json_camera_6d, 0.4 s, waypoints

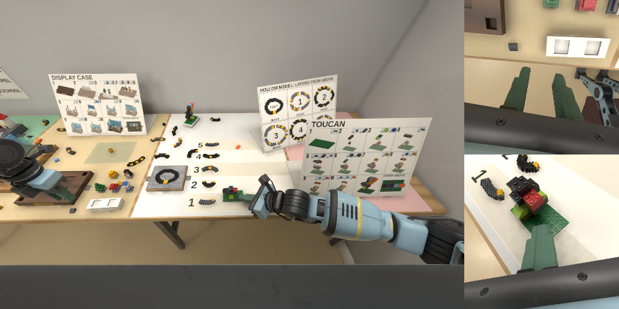R 40 165 620, -69 10 72, 51 -63 58, 0. L -528 134 515, 0 68 74, 99 9 -8, 30. Base. Head 0 48. Camera 590, 0 -67 -74
{"right": {"position": [0.040, 0.165, 0.620], "rotation": [-0.514, -0.768, -0.383, 0.512, -0.632, 0.582], "gripper": 0.000}, "left": {"position": [-0.528, 0.134, 0.515], "rotation": [0.118, -0.732, 0.671, 0.993, 0.088, -0.078], "gripper": 0.030}, "base": [0.000, 0.000, 0.000], "head": [-0.001, 0.837]}

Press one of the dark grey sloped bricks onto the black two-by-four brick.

{"right": {"position": [0.040, 0.169, 0.624], "rotation": [-0.520, -0.769, -0.371, 0.515, -0.629, 0.582], "gripper": 0.000}, "left": {"position": [-0.581, 0.168, 0.543], "rotation": [-0.084, -0.736, 0.672, 0.996, -0.059, 0.060], "gripper": 0.031}, "base": [0.000, 0.000, 0.000], "head": [0.000, 0.837]}
